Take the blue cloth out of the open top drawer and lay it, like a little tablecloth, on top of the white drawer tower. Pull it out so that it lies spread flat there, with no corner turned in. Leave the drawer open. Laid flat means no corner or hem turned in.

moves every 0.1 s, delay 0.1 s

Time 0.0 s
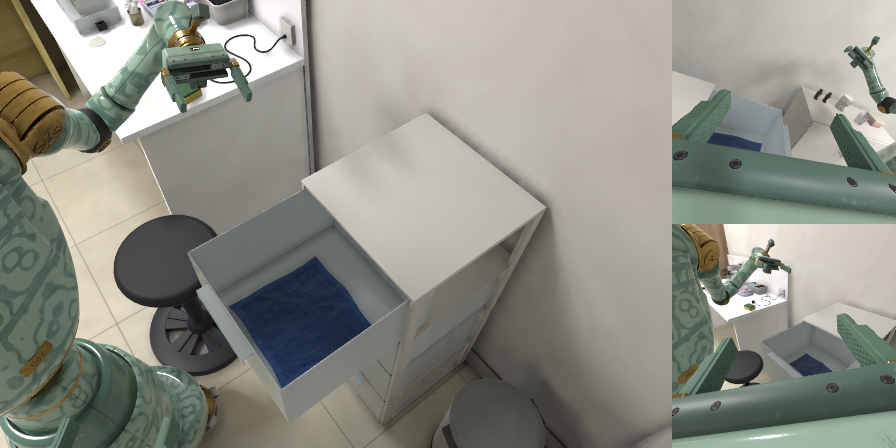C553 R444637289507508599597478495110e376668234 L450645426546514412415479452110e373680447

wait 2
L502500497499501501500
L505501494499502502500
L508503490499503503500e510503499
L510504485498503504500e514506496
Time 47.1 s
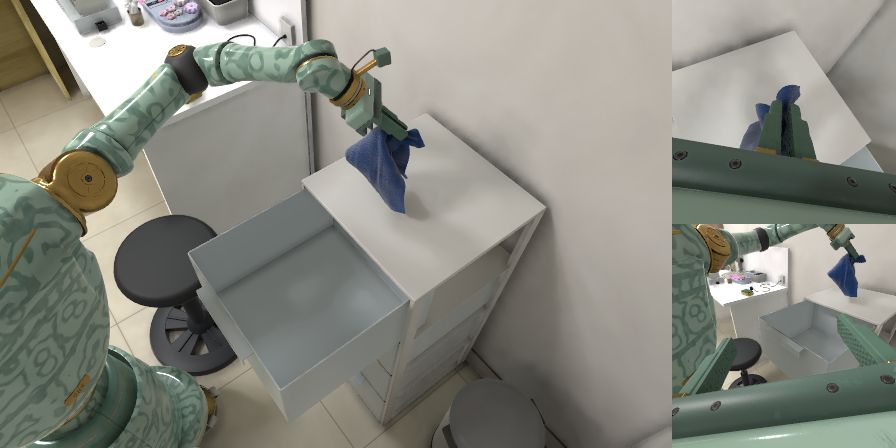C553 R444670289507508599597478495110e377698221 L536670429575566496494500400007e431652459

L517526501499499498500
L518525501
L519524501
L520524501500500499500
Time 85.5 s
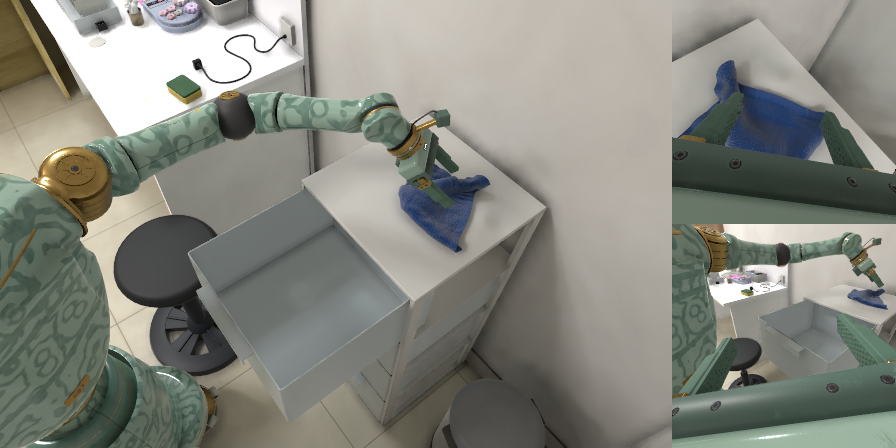C553 R444670289507508599597478495110e377698221 L564694416572567479472500404077e453666440

L516522494498507494500
L512522497499505496500
L507522499500502498500
L502520501
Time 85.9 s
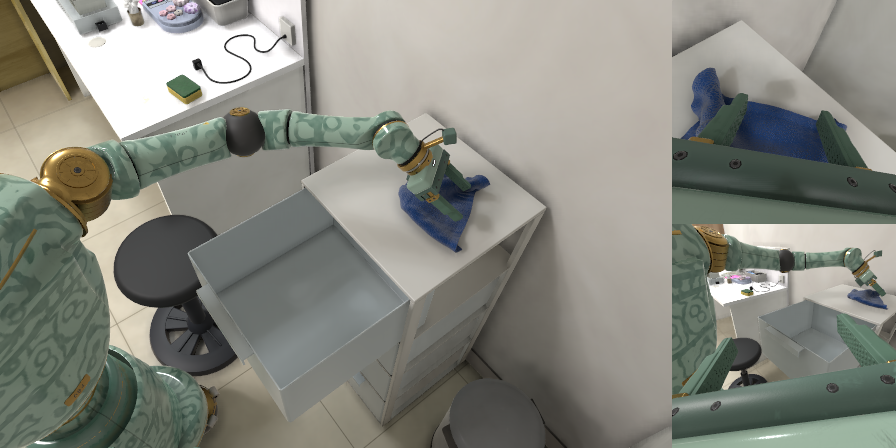C553 R444670289507508599597478495110e377698221 L569704414573562472465500406077e457672435

L500517501
L499512501
L499509501
L499507501
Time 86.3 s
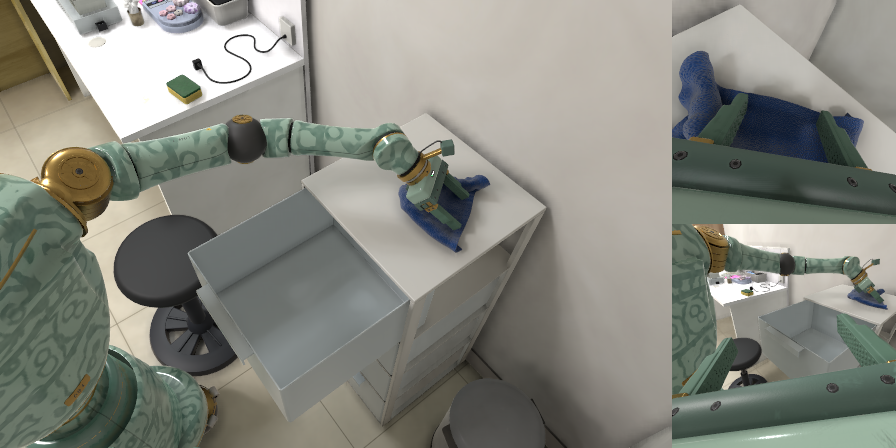C553 R444670289507508599597478495110e377698221 L569710414574562473465500406077e456674434

L500506500
L500504500500500500497
L499503500500500500508
hold
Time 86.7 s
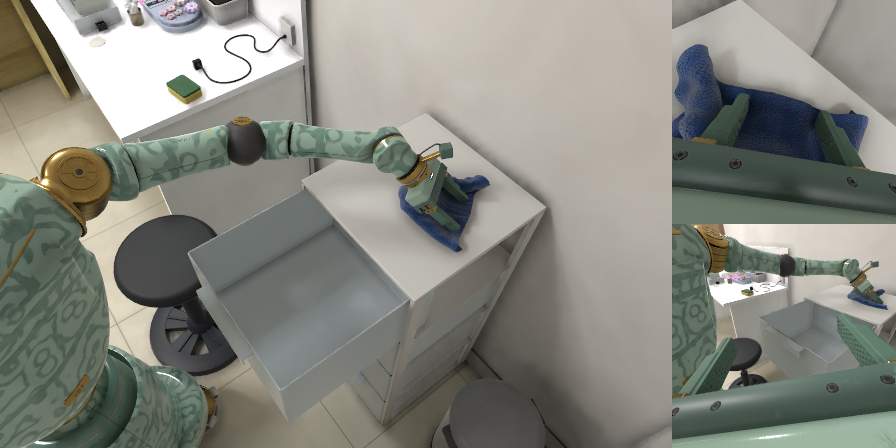C553 R444670289507508599597478495110e377698221 L569712414574561472465499406074e456675434

hold
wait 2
L496502499501497502500
L491502497501493503500
L486503495501488504500
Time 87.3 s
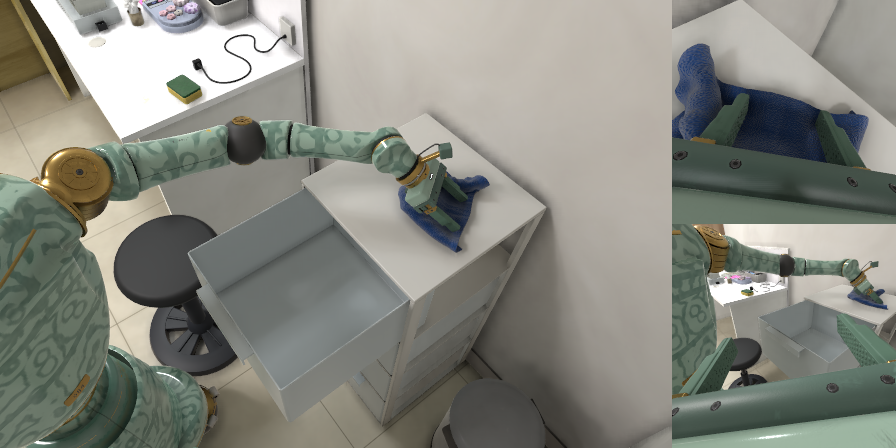C553 R444670289507508599597478495110e377698221 L568712414574562475468499405074e455674436

L481503494501485506500
L479503493500483506500
L478503493500482506500e496491507
L477502493501481506500
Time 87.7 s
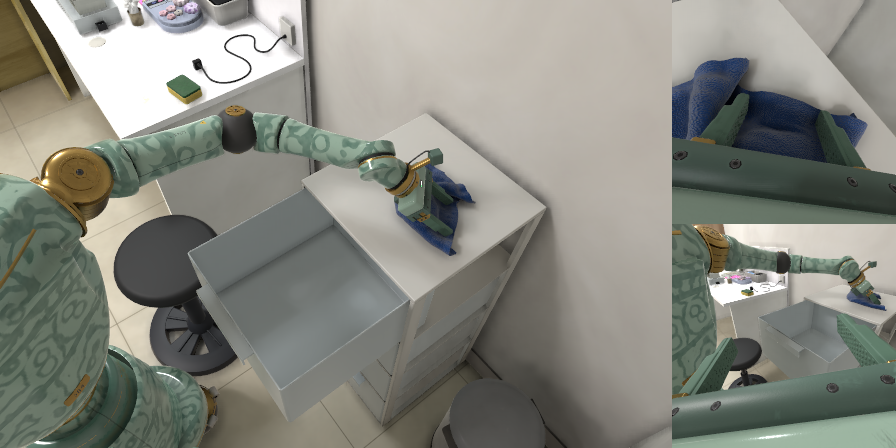C553 R444670289507508599597478495110e377698221 L561712411574567492491498400075e452671441

L477502493501481507500
R500500500 L478503494500483507500
L478502494500484505500
L477502494500485504500
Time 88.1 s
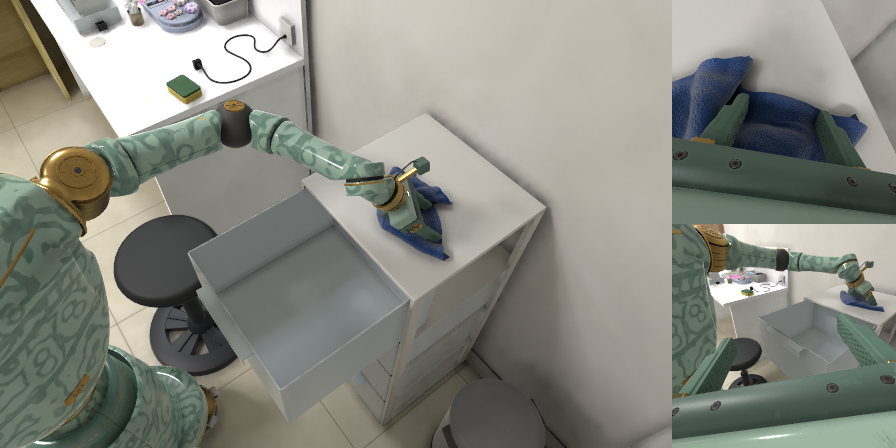C553 R444670289507508599597478495110e377698221 L551712409568573511517499401075e452670441

L476502493499487504500
L475502492499488503500
L474502492499488503500e502491500
L474502492499488503500e503485500
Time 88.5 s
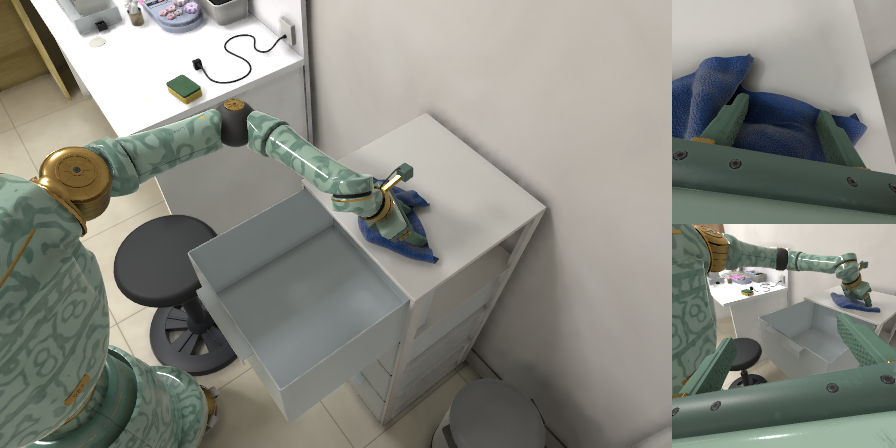C553 R444670289507508599597478495110e377698221 L541712406562575522535499406075e452668441

L474502493499488503500e503484499
L474502493499488503500e504483498
L474501494499489503500e504484497
L477501495500490503500e504490496
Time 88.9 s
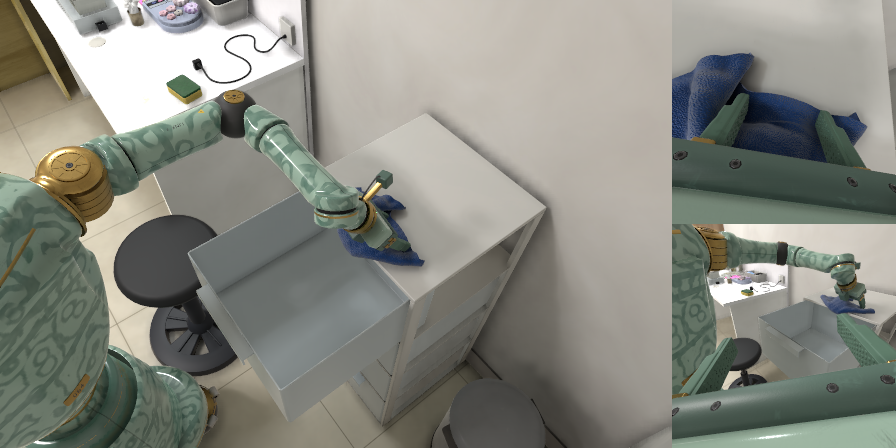C553 R444670289507508599597478495110e377698221 L532712403556577530549499413075e453662441

L482501496500492502500e503492497
L490502498e502495498
L496501500500498501500
hold
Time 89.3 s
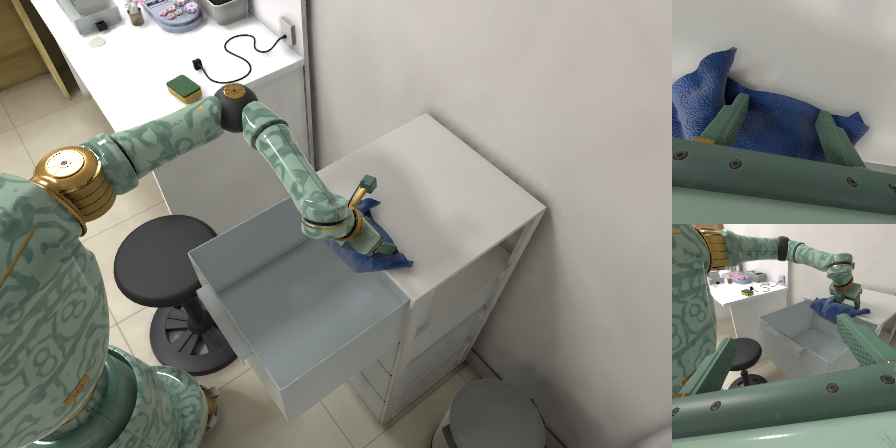C553 R444670289507508599597478495110e377698221 L525712401551578536558500418075e454659440

hold
hold
hold
hold
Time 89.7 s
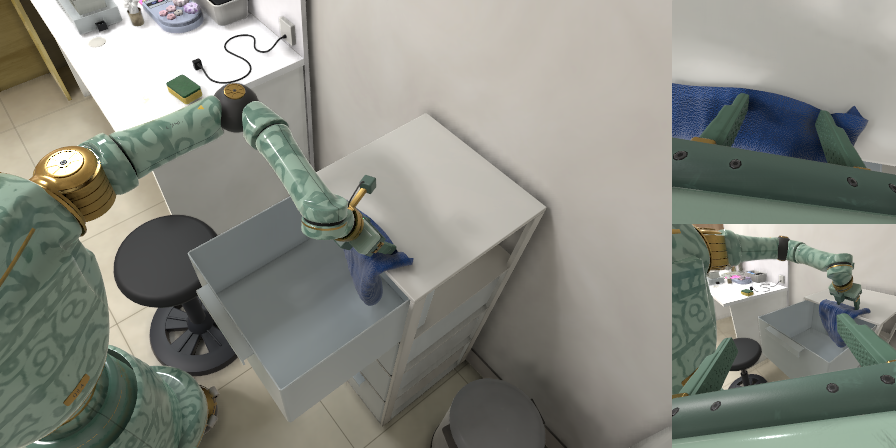C553 R444670289507508599597478495110e377698221 L524712401550579536558500419075e454659440

hold
hold
hold
hold
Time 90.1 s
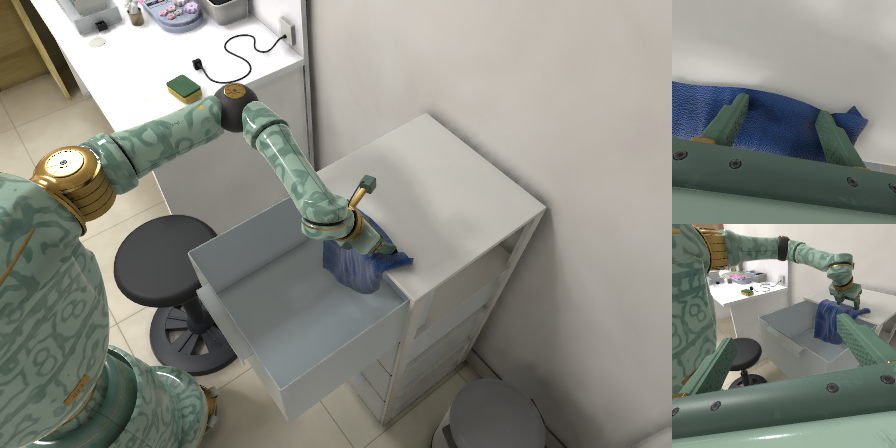C553 R444670289507508599597478495110e377698221 L524712401550579536558500419075e454659440

hold
hold
hold
hold
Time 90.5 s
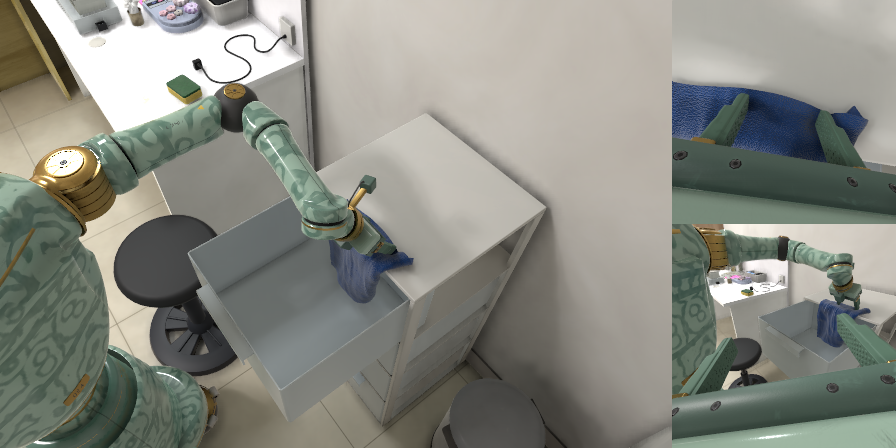C553 R444670289507508599597478495110e377698221 L524712401550579536558500419075e454659440

hold
hold
hold
hold
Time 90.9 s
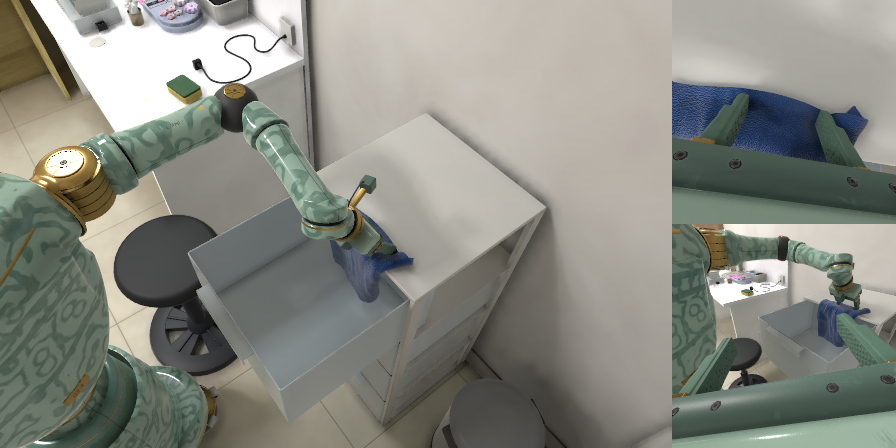C553 R444670289507508599597478495110e377698221 L524712401550579536558500419075e454659440

hold
hold
hold
hold
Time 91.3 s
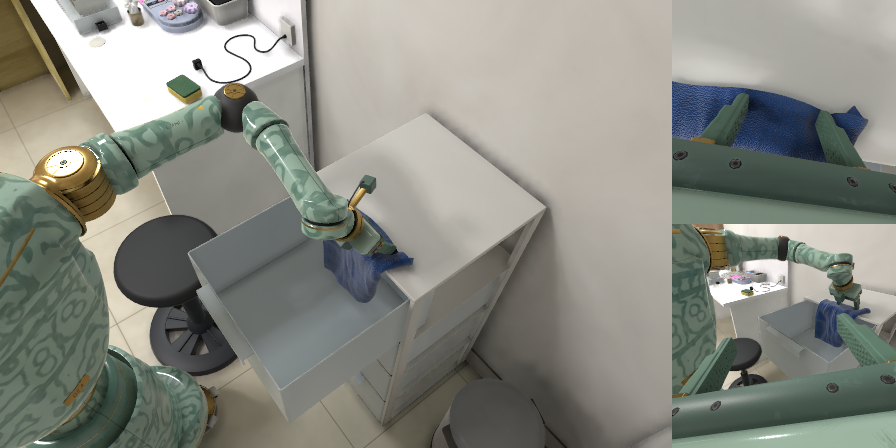C553 R444670289507508599597478495110e377698221 L524712401550579536558500419075e454659440

hold
hold
hold
hold
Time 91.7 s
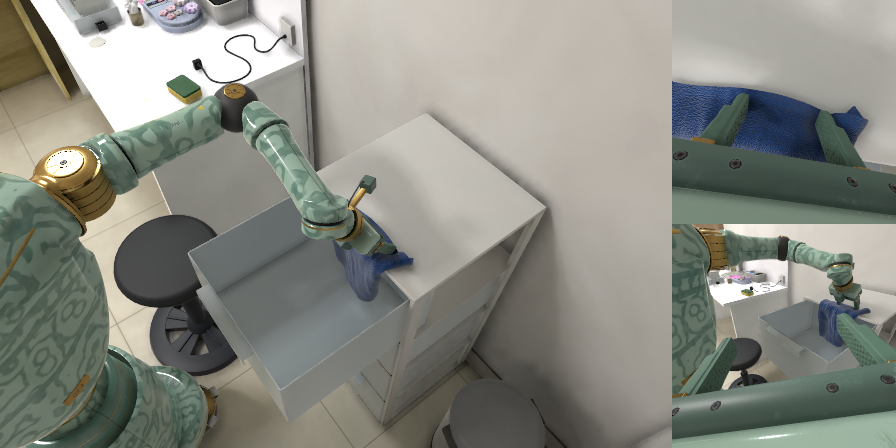C553 R444670289507508599597478495110e377698221 L524712401550579536558500419075e454659440

hold
hold
hold
hold
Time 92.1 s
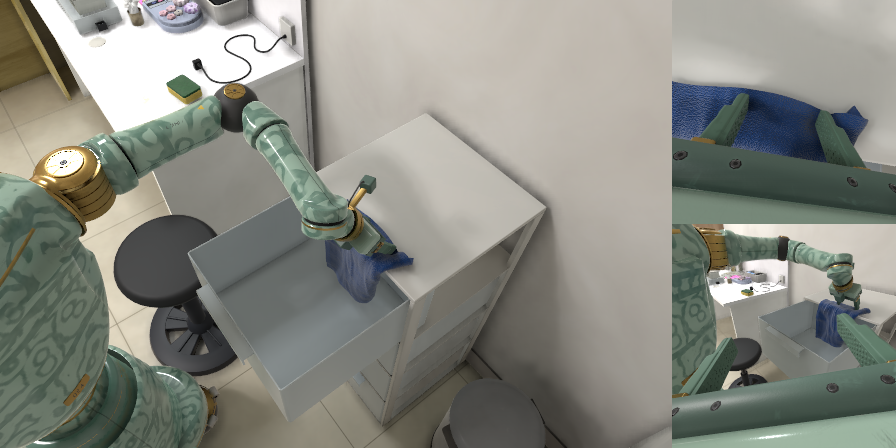C553 R444670289507508599597478495110e377698221 L524712401550579536558500419075e454659440

hold
hold
hold
hold
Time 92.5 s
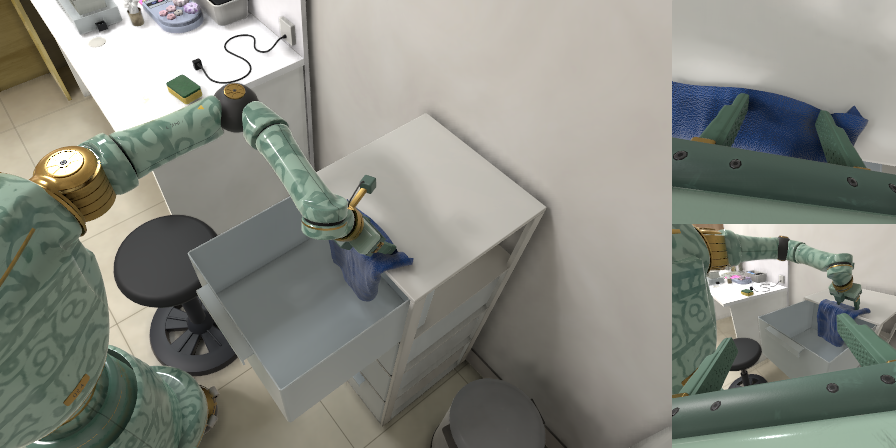C553 R444670289507508599597478495110e377698221 L524712401550579536558500419075e454659440

hold
hold
hold
hold
